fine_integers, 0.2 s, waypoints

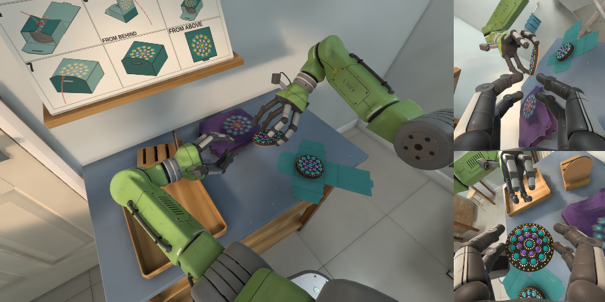R 528 37 967, -26 73 -64, 92 -2 -39, 80, tips 18 -48 147, 18 48 146, -18 50 146, -18 -51 146. L 513 159 962, 25 -96 -13, -54 -3 -84, 20, tips 18 18 146, 18 -18 146, -18 -18 147, -18 18 146. Base. Camera 159 273 1399, 60 -19 -77, -32 -95 -2
52773,3725,96685,-17650,-14528,-3704,8016,1842,-4803,14685,1842,4814,14644,-1842,5030,14640,-1842,-5061,14632,51283,15919,96227,8759,-20425,19313,1992,1847,1796,14626,1842,-1796,14615,-1842,-1804,14653,-1842,1805,14593,0,0,0

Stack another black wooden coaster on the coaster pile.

50992,-279,94184,-17694,-15132,-4785,8067,1842,-4821,14684,1842,4816,14663,-1842,4081,14640,-1842,-4110,14632,52990,18897,96162,12073,-18897,17706,1964,1847,1771,14625,1842,-1770,14609,-1842,-1787,14648,-1842,1815,14588,4,-15,-1
